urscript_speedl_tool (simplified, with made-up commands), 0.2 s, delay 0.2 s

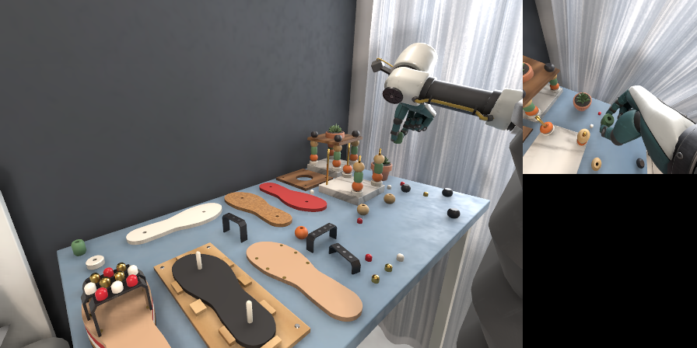R 382 170 768, -17 95 24, 83 1 56, 11, tips 16 27 124, 15 61 126, 7 44 67, -10 42 60, -21 40 54. Base. Camera 346, -1 33 94, 100 4 0

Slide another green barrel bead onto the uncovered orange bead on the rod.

speedl(in_tool([0.181, -0.068, 0.055, 0.00, -0.01, 0.00]), a=5)
rq_move(255)
set_thumb([0.000, 0.010, 0.000])
set_index([0.002, -0.005, 0.000])
set_middle([0.001, 0.000, -0.009])
set_ring([0.001, 0.003, -0.005])
set_little([0.000, 0.001, -0.006])
set_base([0.000, 0.000, 0.00])
